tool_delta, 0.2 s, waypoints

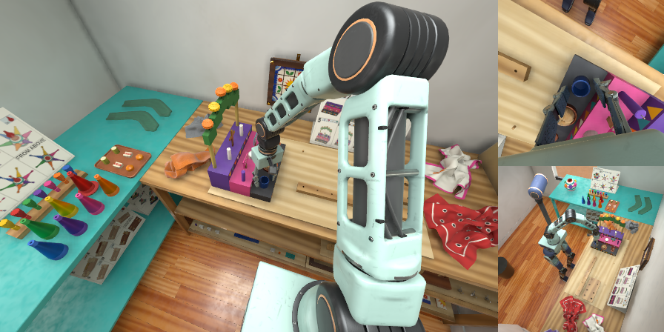R 63 657 445, 1 100 0, -91 1 -41, 58. Base. Camera 751, 0 79 62, 100 0 0

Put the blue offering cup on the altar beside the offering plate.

R500500479 B500500500
